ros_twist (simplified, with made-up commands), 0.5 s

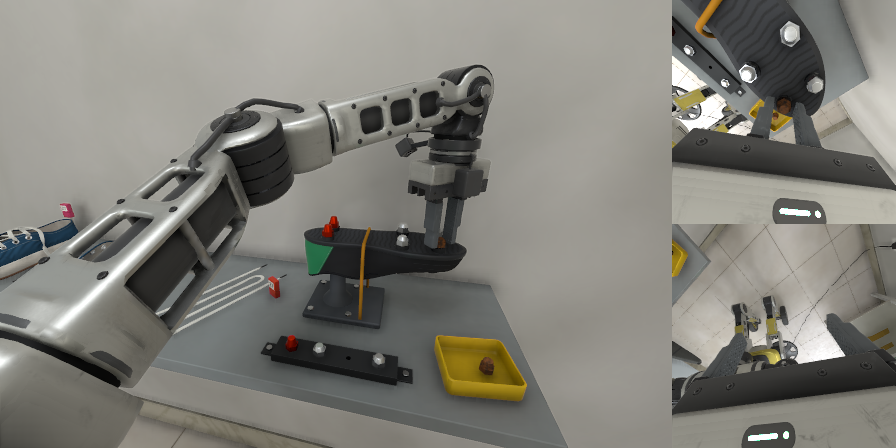R 302 -268 343, 0 0 -100, 0 -100 0, 110. L 548 166 173, 0 0 -100, 88 -48 0, 27. Base. Head 36 21. Camera 115 55 354, 75 55 -36, 59 -81 0

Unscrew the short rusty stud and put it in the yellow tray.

right_twist: {linear: {x: 0.000, y: 0.000, z: 0.000}, angular: {x: 0.00, y: 0.00, z: 0.00}}
right_gripper: {position: 0.110}
left_twist: {linear: {x: 0.000, y: 0.001, z: 0.000}, angular: {x: 0.00, y: 0.00, z: -1.52}}
left_gripper: {position: 0.027}
cmd_vel: {linear: {x: 0.000, y: 0.000}, angular: {z: 0.000}}
head: {pan: 0.00, tilt: 0.00}
